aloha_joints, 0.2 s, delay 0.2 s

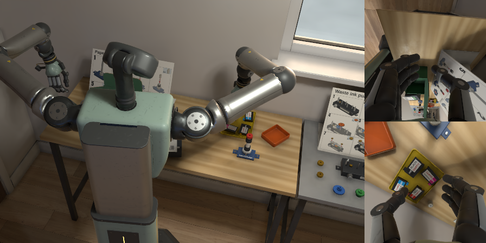R joints 125 61 -136 101 -73 14 4, 495 -420 138, -1 1 -100, -54 84 2, 71, tips 0 -45 145, 23 43 147, 0 43 147, -23 43 147. L joints 126 61 -133 91 -75 31 -73, 512 407 184, -5 -26 -97, 98 -18 0, 24, tips 0 22 145, 23 -20 146, 0 -20 146, -23 -20 146. Torso joints 676. Base. Camera -951 -254 1430, 72 5 -69, 9 -100 2
[2.200, 1.059, -2.316, 1.586, -1.306, 0.543, -1.278, 0.19, 0.000, 0.022, 0.145, 0.023, -0.020, 0.146, 0.000, -0.020, 0.146, -0.023, -0.020, 0.146, 2.182, 1.057, -2.367, 1.770, -1.273, 0.249, 0.061, 0.56, 0.000, -0.045, 0.145, 0.023, 0.043, 0.147, 0.000, 0.043, 0.147, -0.023, 0.043, 0.147, 0.676, 0.000, 0.000, 0.000]

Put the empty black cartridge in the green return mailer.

[2.199, 1.059, -2.316, 1.586, -1.305, 0.543, -1.278, 0.19, 0.000, 0.022, 0.145, 0.023, -0.020, 0.147, 0.000, -0.020, 0.147, -0.023, -0.020, 0.147, 2.091, 1.078, -2.318, 1.715, -1.271, 0.213, -0.290, 0.57, 0.000, -0.046, 0.145, 0.023, 0.044, 0.147, 0.000, 0.044, 0.147, -0.023, 0.044, 0.147, 0.677, 0.000, 0.000, 0.000]
